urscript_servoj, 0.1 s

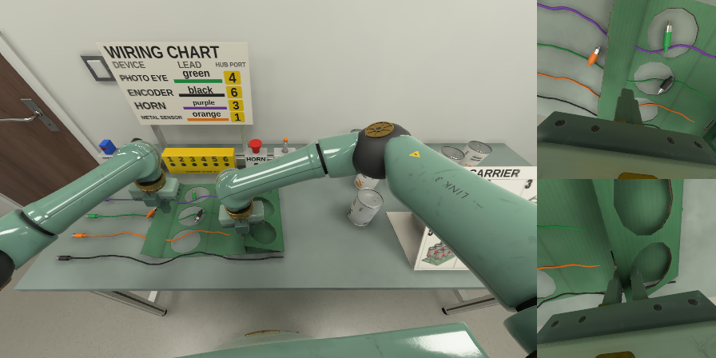R joints 85 0 -114 83 108 -82 -69, 396 28 907, -1 -7 -100, -2 -100 7, 15. L joints 54 41 -58 92 96 -119 -100, 481 273 938, 1 10 -99, -3 -99 -10, 0. Torso joints 414. Base. Camera 120 -8 1449, 66 -6 -75, -10 -100 0
servoj([1.4902, 0.0049, -1.9827, 1.4525, 1.8779, -1.4377, -1.2045]) # right
rq_move(219) # right
servoj([0.9365, 0.7117, -1.0203, 1.6070, 1.6830, -2.0795, -1.7399]) # left
rq_move(255) # left
set_torso([0.414])
set_base([0.000, 0.000, 0.0000])

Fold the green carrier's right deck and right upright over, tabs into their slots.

servoj([1.4959, -0.0444, -2.0084, 1.4000, 1.9250, -1.4975, -1.1873]) # right
rq_move(239) # right
servoj([0.9366, 0.7110, -1.0200, 1.6051, 1.6830, -2.0793, -1.7412]) # left
